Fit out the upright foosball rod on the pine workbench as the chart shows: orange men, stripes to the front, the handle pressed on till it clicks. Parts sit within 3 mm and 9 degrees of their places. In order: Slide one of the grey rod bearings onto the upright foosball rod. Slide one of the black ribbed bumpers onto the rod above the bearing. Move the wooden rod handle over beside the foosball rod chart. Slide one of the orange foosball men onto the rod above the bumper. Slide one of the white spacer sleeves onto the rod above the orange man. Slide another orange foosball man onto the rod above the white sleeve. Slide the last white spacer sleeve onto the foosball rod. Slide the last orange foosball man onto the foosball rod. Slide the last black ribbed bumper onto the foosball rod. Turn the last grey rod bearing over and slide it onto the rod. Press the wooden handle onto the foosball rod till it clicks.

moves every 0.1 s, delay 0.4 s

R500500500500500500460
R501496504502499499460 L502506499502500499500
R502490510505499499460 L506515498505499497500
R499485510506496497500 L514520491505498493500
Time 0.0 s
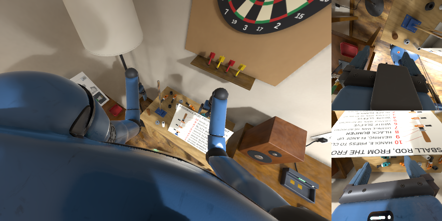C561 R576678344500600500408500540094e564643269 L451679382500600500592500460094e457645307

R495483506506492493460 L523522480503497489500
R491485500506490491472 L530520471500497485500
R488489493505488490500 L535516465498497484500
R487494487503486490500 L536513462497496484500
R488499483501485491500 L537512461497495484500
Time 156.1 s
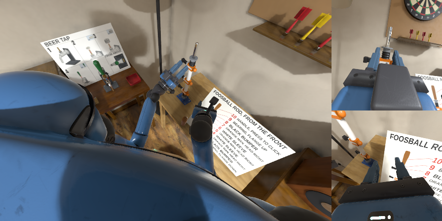C561 R553627330531550581595491469046e557653230 L523597375570450551559499419037e460653272

R479524491500484504500 L457511513496491498500
R482523494500486503500 L462510512496492497500
R487521496500490502500 L470508510497494498500
R492517499500494501500 L478505507498496499500
R496510500 L489502504
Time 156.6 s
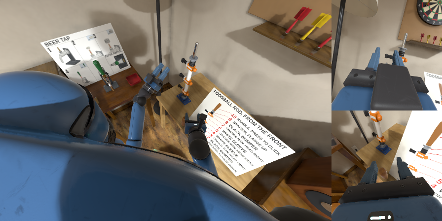C561 R539641324505550587600498495055e566651212 L500602379560451563570493429037e459653265

R499503500 L497501502499499500500
hold
hold
R500507505499499500500
R500515510
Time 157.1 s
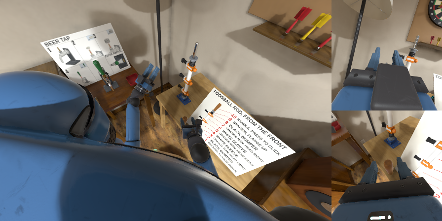C561 R534650322493550586600500508055e569649203 L488605382553453570575488435037e460653264

R500519512
R499520512
R500519511
R500518509500500500460
R499516508500500500460
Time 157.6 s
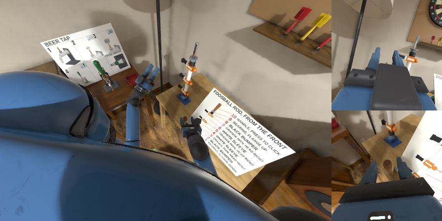C561 R534655326492551586600500509055e567650205 L488605382553453570575488435037e460653264

R499514507500500500460
R500508504
R500502501
R500500500500500500460
R500500499500500500490
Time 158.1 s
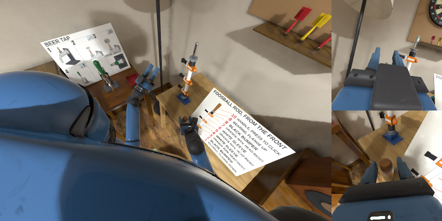C561 R534664331492551586600500509055e566650207 L488605382553453570575488435037e460653264

R500500500500500500490
R500500500500500500490
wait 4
R500490500
R500479500
R500471502500501500500
R501465506500502501500
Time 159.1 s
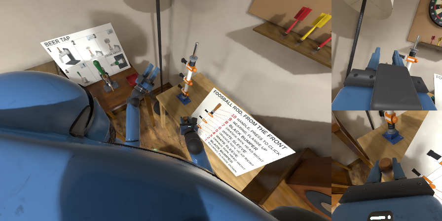C561 R534666331492550586600500509033e566650207 L488605382553453570575488435037e460653264

R503459512501503502500
R504455517501504502500
R505455520501505502500
R505455521501506501500
R506455521501507501500
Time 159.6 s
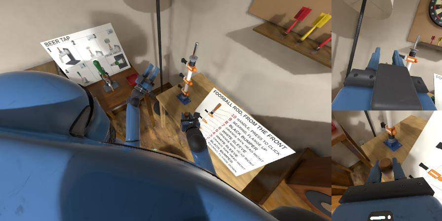C561 R534649334494550586600502506033e563652215 L488605382553453570575488435037e460653264

R506455521501507501500
R506454521501508500500
R507454520501508500500
R506455519500508501500
R505454519500509501500
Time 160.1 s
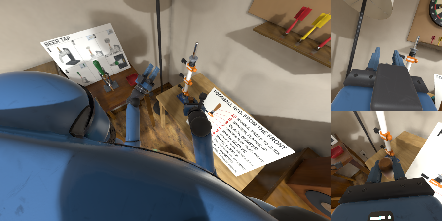C561 R537624345502548588600505495033e554652240 L488605382553453570575488435037e460653264

R504453518501509501500
R503453516501509501500
R503453515501509501500
R503452515500509501500
R502453515500508501500
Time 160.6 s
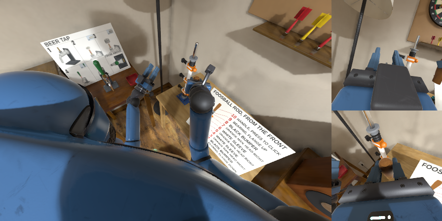C561 R540601355514548587598506480033e545644265 L488605382553453570575488435037e460653264

R501453514501508501500
R501453515500509501500
R501453516499509500500
R500455519499509499500
R500460523499509498500
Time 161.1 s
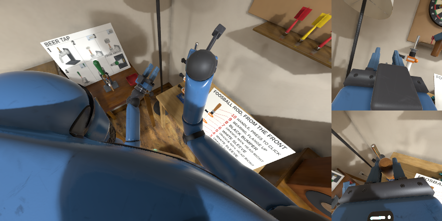C561 R542572365529548583593508463033e533620292 L488605382553453570575488435037e460653264

R500473530498509496500
R500488533497507495500
R499501527498504497500
R498509518499502499500
R499508508499501500500
